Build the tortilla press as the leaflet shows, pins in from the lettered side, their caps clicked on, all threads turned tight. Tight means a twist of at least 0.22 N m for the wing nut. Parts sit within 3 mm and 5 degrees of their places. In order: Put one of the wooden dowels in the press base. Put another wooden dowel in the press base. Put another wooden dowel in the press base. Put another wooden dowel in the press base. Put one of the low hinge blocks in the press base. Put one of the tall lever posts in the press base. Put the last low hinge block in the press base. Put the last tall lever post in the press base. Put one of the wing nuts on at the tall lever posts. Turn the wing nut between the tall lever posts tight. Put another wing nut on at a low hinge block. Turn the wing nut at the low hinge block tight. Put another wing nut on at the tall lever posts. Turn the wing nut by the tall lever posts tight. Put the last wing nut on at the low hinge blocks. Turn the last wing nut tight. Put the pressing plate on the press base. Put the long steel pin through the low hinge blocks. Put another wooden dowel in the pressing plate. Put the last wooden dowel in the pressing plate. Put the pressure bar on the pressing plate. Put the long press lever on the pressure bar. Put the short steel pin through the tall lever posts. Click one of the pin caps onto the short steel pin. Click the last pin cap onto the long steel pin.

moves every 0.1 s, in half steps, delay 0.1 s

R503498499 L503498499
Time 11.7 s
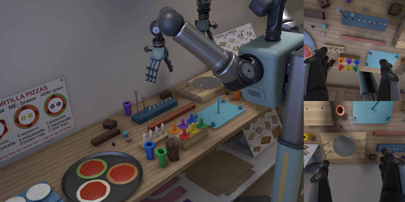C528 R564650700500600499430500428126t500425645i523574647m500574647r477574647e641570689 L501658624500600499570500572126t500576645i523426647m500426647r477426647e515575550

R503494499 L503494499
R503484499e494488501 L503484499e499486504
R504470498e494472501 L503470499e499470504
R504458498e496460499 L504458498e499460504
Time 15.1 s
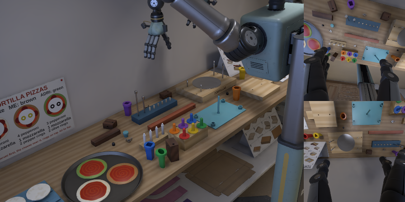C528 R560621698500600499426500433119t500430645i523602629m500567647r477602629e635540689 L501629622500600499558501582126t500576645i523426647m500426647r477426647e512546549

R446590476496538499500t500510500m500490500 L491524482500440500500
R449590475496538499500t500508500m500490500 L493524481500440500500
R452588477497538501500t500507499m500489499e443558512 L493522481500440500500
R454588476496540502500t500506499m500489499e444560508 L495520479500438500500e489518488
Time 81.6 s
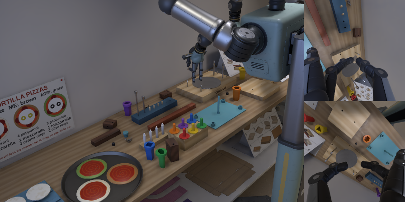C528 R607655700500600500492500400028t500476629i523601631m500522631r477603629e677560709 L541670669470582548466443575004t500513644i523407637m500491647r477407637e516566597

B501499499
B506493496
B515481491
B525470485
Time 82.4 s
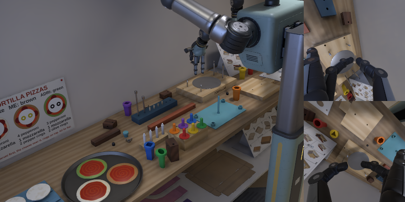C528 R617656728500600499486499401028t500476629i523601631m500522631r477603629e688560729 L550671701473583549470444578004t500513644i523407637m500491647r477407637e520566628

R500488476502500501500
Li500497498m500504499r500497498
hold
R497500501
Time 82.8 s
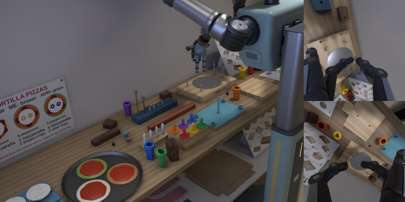C528 R618654724500600501486501401028t500476629i523601631m500522631r477603629e689560730 L550669698473582551471443577005t500512644i523405636m500490647r477405636e520566630

hold
hold
hold
hold
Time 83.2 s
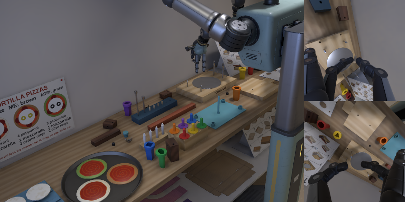C528 R618656728500600499485499401028t500476629i523601631m500522631r477603629e689561731 L551670701473582550471443577004t500512644i523404635m500490647r477404635e521566631

hold
hold
R502510511 L490504500495494497500
R508520532 L482516509488488492500
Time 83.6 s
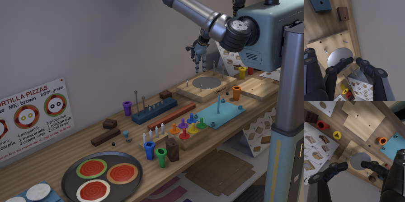C528 R618656727500600500485500401028t500476629i523601631m500522631r477603629e689561731 L550670700473583549469444577004t500512644i523404635m500490647r477404635e520566631

R514514555 L473542515480478484500
R516500573 L463568516472468477500
R516490581 L458582512470464473500
R516484576e501498498 L459584511471462468500
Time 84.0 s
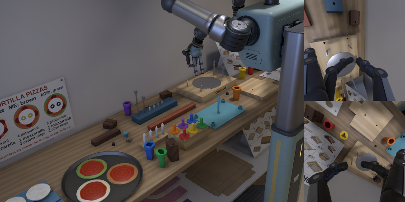C528 R621657742500600499485499401028t500476629i523601631m500522631r477603629e692564732 L543684703479594527446466577004t500512644i523404635m500490647r477404635e519576634

R512476554 L457584510473462465500
R509470530 L460582509477464465500
R505480511 L464580507481466468500
R502492501 L469572506486470471500
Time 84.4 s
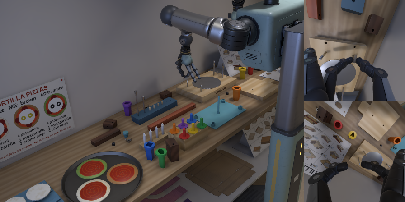C528 R623653751500600500485500401028t500476629i523601631m500522631r477603629e693563731 L535702706500600505421497562004t500512644i523404635m500490647r477404635e518594638

L481550504492482483500
L490530500
L497514498
L501506496
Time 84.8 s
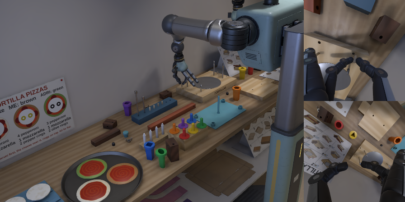C528 R623653751500600500485500401028t500476629i523601631m500522631r477603629e693563731 L532711706508600502417506555004t500512644i523404635m500490647r477404635e519601640

hold
L499500497
hold
hold
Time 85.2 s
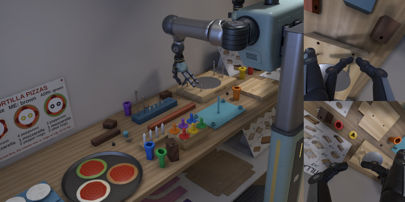C528 R623653751500600500485500401028t500476629i523601631m500522631r477603629e693563731 L532711706507600502417505555004t500512644i523404635m500490647r477404635e519601640

hold
hold
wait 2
R497496498
hold
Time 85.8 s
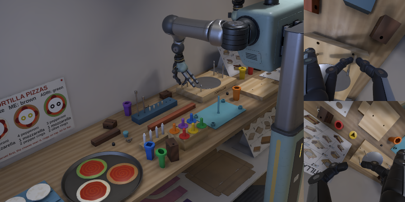C528 R623653751500600500485500401028t500476629i523601631m500522631r477603629e693563731 L533711706507600502417505555004t500512644i523404635m500490647r477404635e519601640

hold
hold
L503504495
L507508493
L509510494
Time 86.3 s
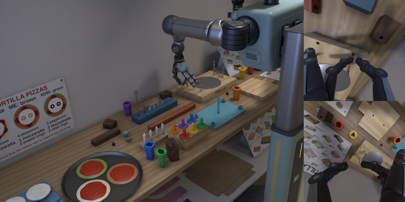C528 R623653752500600500485500401028t500476629i523601631m500522631r477603629e693563731 L533712706507600502417505555004t500512644i523404635m500490647r477404635e519602640

L506506494e507502504
L503502495e506498506
hold
L501500496
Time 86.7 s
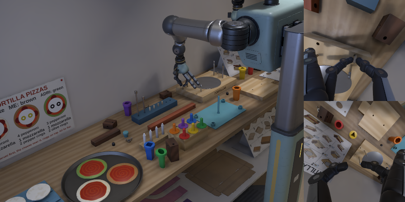C528 R623653752500600500485500401028t500476629i523601631m500522631r477603629e693563731 L534713706507600502417505555004t500512644i523404635m500490647r477404635e519602640

hold
hold
L499498497
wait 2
L501500498498500499500
L503502499
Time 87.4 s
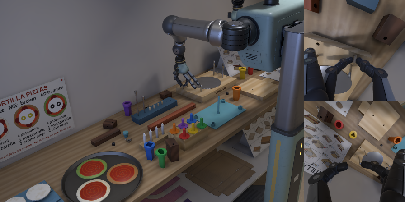C528 R623653751500600500485500401028t500476629i523601631m500522631r477603629e693563731 L534713706508600502417506555004t500512644i523404635m500490647r477404635e520602640

L503502499498500499500
L499502497
L499502497
L501502496
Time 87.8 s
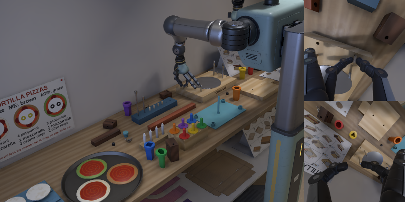C528 R623653751500600500485500401028t500476629i523601631m500522631r477603629e693563731 L534714706508600501417506555004t500512644i523404635m500490647r477404635e520603641

L501504496t500496499i500501501m500506498r500501501
L499506497m500507497
Li500502501m500506498r500502501
Lt500497499i500501500m500504498r500501500
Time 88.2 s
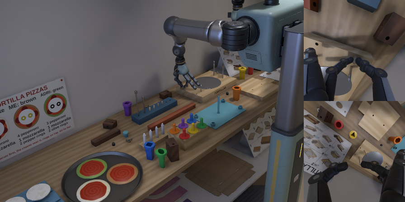C528 R623653752500600500485500401028t500476629i523601631m500522631r477603629e693563731 L534715706508600501417507555004t500512644i523406636m500491647r477406636e521604641

hold
Li500503502r500503502
Lm500505498
L499502497
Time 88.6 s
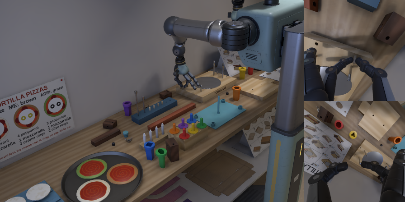C528 R623653751500600500485500401028t500476629i523601631m500522631r477603629e693563731 L534715706508600501417506555004t500512644i523409638m500490647r477409638e521603641

L499506497
L501508496
L501508496
hold
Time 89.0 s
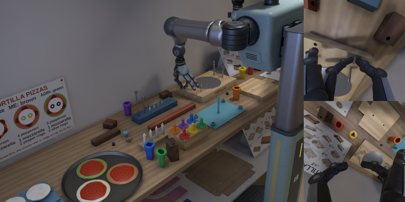C528 R623653751500600500485500401028t500476629i523601631m500522631r477603629e693563731 L534717706508600501417506555004t500512644i523409638m500491647r477409638e521604641

L501504498t500496499i500501501m500506498r500501501
Lt500497499m500505498
Li500501500r500501500
Lt500498499i500500499m500504499r500500499
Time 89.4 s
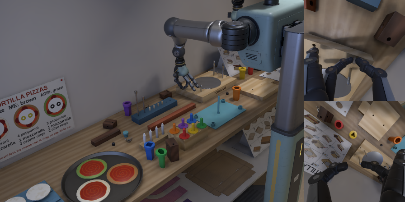C528 R623653751500600500485500401028t500476629i523601631m500522631r477603629e693563731 L534717706508600501417506555003t500512644i523410639m500491647r477410639e521605642

Lt500499500i500499499m500501500r500499499
Lt500501500m500499500
Li500499500r500499500
Lt500501500m500499500
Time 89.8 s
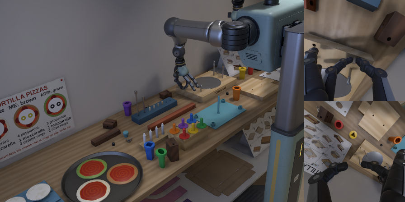C528 R623653752500600500485500401028t500476629i523601631m500522631r477603629e693563731 L534717706508600501417506555006t500512644i523409638m500489647r477409638e521605642

Lt500501500
Lt500504500m500497500
Lt500506500m500496500
Lt500506500
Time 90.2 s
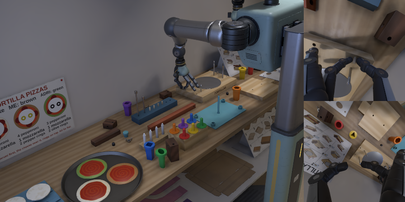C528 R623653752500600500485500401028t500476629i523601631m500522631r477603629e693563731 L534717706508600501417506555011t500515644i523409638m500487647r477409638e521605642

Lt500505500
Lt500504500
hold
hold
Lt500501501
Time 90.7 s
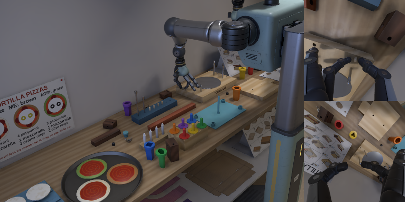C528 R623653752500600500485500401028t500476629i523601631m500522631r477603629e693563731 L534717706508600501417506555017t500519644i523409638m500485647r477409639e521605642

Lt500500501
L501494496
L501472496
L499444497t500499500i500497498m500499499r500497498
L499418497t500498500i500493495r500493495
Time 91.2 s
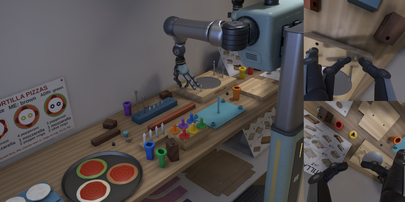C528 R623653752500600500485500401028t500476629i523601631m500522631r477603629e693563731 L534709706508600501417506555017t500519645i523408638m500485647r477408638e520601641

L501406496i500491493r500491493
L502414497i500492494r500492494
L499432497i500495495r500495495
L499462497i500497497r500497497
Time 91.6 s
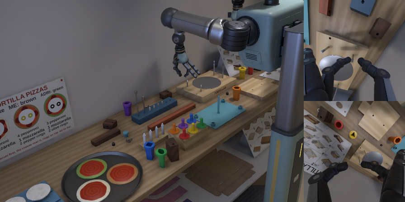C528 R623653751500600500485500401028t500476629i523601631m500522631r477603629e693563731 L534694706508600501417506555016t500518645i523400631m500484646r477400631e518590638

Li500497497r500497497
Li500498498r500498498
hold
Li500497498r500497498 B500499500
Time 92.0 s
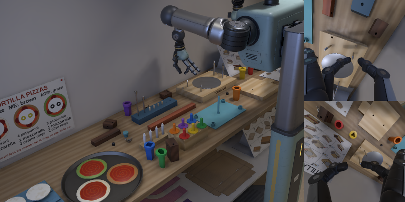C528 R623653752500600500485500401028t500476629i523601631m500522631r477603629e693563731 L534692706508600501417506555016t500518645i523402633m500484646r477402633e518590637

Li500497498r500497498 B501494500
Li500496496r500496496 B503485500
B504474500
Li500497497r500497497 B505464500
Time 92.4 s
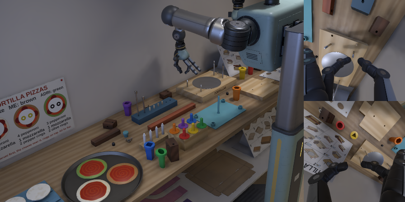C528 R627652757500600501485501401028t500476629i523601631m500522631r477603629e696563735 L538692711509600501417506555016t500518645i523401632m500484646r477401632e522590642

L508498506 B506455500
B507448500
B508443500
B509441500
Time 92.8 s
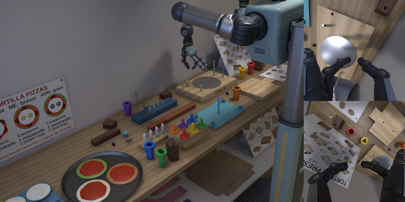C528 R641653773500600500485500401028t500476629i523601631m500522631r477603629e711563752 L553692728508600501417506555016t500518645i523400631m500484646r477400631e536590659

Li500496496r500496496 B509442500
B508442500
B507447500
B507452500
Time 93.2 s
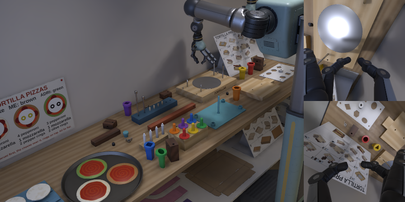C528 R660653795500600500485500401028t500476629i523601631m500522631r477603629e727563771 L571692749508600501417506555016t500518645i523400631m500484646r477400631e552589678

B506459500
B505468501
B503479501
B501489500
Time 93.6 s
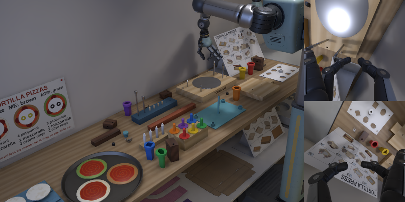C528 R667653804500600500485500401028t500476629i523601631m500522631r477603629e736563783 L579692759508600501417506555016t500517645i523400631m500484646r477400631e561589689

hold
hold
hold
hold
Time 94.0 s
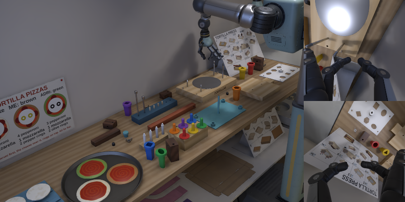C528 R667652803500600500485500401028t500476629i523601631m500522631r477603629e737563783 L578692758508600501417506555016t500518645i523400631m500484646r477400631e562589689

hold
R503500499 L492484487t500503500m500497500
L475470466
L451476440499498502500
